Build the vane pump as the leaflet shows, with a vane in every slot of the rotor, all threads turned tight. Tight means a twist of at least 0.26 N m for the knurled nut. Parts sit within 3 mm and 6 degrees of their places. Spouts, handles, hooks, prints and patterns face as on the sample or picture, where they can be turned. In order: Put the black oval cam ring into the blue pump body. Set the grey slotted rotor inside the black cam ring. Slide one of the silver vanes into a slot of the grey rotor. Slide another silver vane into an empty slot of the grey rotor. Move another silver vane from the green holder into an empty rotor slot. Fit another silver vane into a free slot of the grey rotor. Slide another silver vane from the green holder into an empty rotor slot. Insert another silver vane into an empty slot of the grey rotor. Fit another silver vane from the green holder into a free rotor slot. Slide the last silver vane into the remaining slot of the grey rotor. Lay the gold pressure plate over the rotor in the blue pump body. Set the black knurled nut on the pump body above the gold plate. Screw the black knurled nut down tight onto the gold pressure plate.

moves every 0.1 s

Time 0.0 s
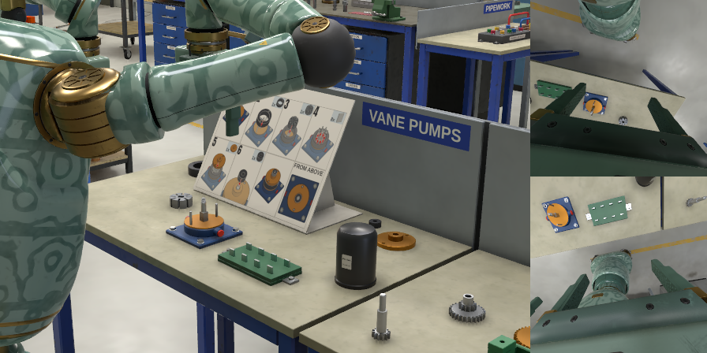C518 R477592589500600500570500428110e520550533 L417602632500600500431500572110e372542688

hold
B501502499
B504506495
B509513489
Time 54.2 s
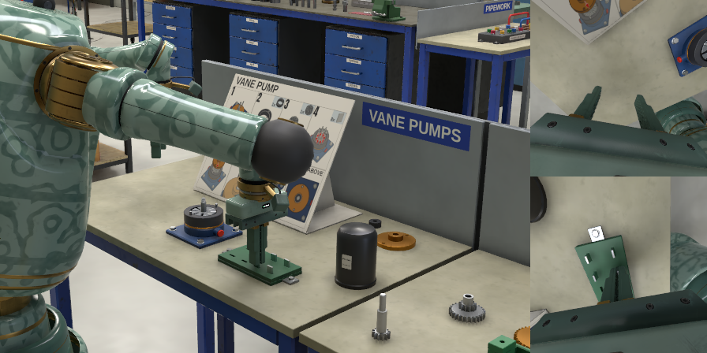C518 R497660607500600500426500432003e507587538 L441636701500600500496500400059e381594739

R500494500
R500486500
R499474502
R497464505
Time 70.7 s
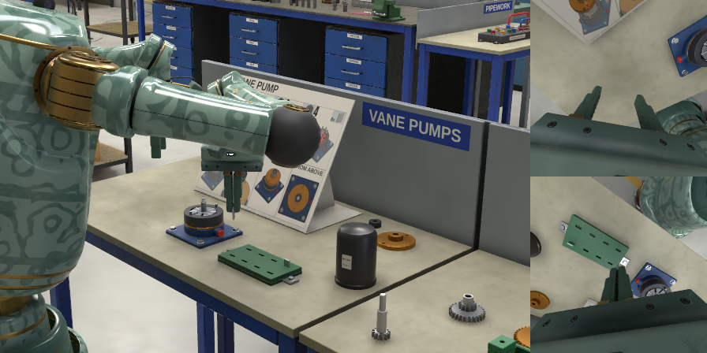C518 R484641626500600499401501512003e510587560 L441636701500600500496500400059e381594739

R470497541501529500500e493518550
R470498540501529500500e489516550
R470500540501529500500e488506549
R474506535501527500500e488501541
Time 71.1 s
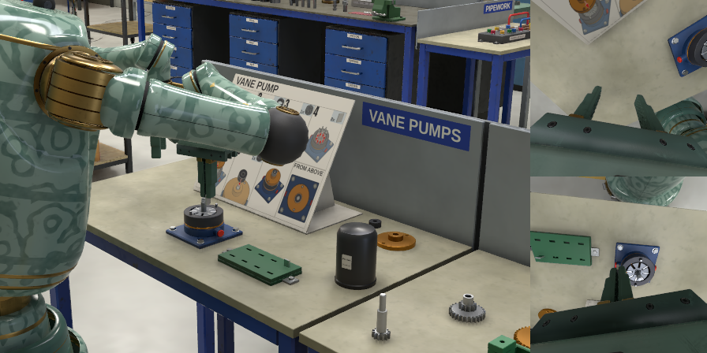C518 R471641644500600499415501553003e506592582 L441636701500600500496500400059e381594739

R480514527501524500500e488506530
R489517514501517500500e492507515
R496516504500509500500e498504504
R500509499e500501499
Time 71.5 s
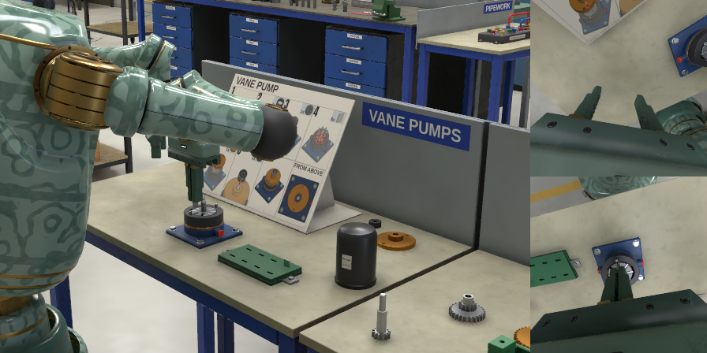C518 R465647651500600500432501573003e503594590 L441637701500600500496500400059e381594739

Re501500498
R500499499501500500500
hold
R500499500500500500500
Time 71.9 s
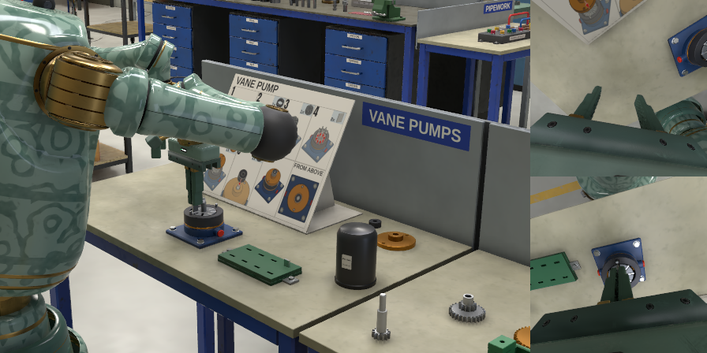C518 R465648651500600500432500574003e503594589 L441637701500600500496500400059e381594739

hold
hold
hold
R500500500500501500500
R500501501500503500500
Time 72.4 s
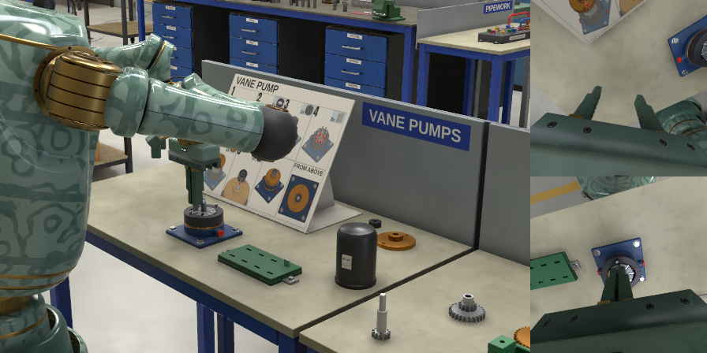C518 R465648651500600500433500574003e503594590 L441636701500600500496500400059e381594739

R500503501
R500504501
R500505500
R500505499
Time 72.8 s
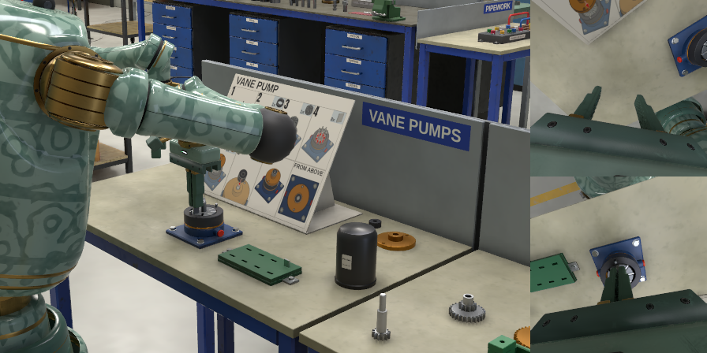C518 R466649652500600500434500575003e502595590 L441636701500600500496500400059e381594739

R500499500
hold
hold
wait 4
R499499499
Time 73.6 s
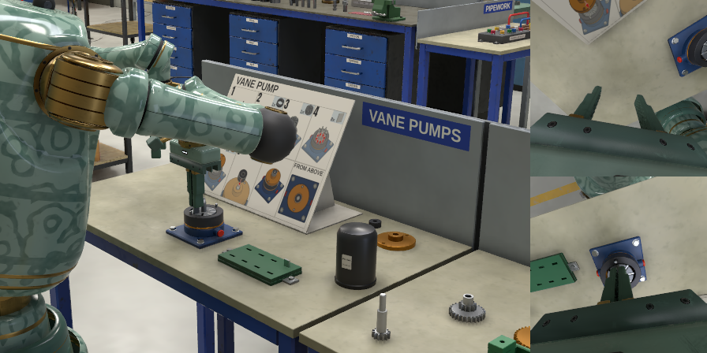C518 R466649652500600500434500575003e502595590 L441636701500600500496500400059e381594739

R499498499500501500500
R500499499
R500502499
R500505499
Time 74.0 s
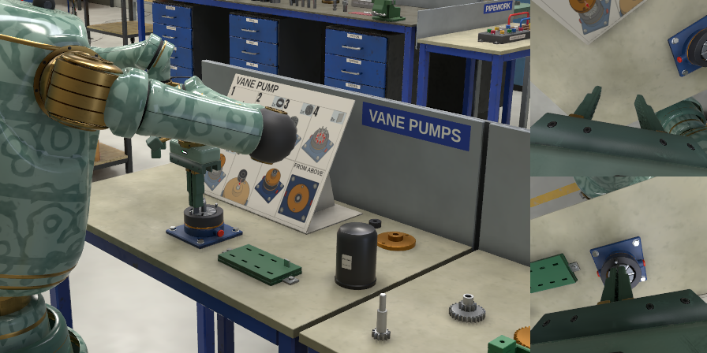C518 R466649652500600500435500576003e502595590 L441636701500600500496500400059e381594739

R500505500
R500505500
R499504500
R499504500
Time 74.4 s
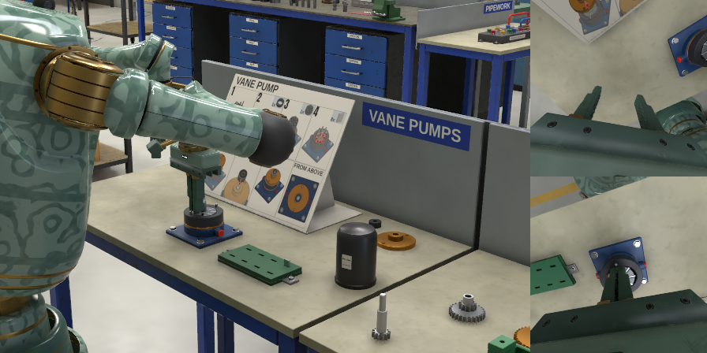C518 R466652652500600500435500576003e502596590 L441637701500600500496500400059e381594739

R500504499
R500503499
hold
hold
R499500500500500500511
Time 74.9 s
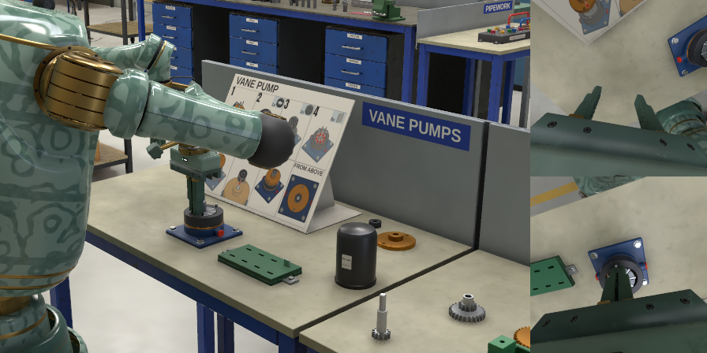C518 R466653652500600500435500576003e502597589 L441636701500600500496500400059e381594739

hold
hold
hold
R500496499500498500500
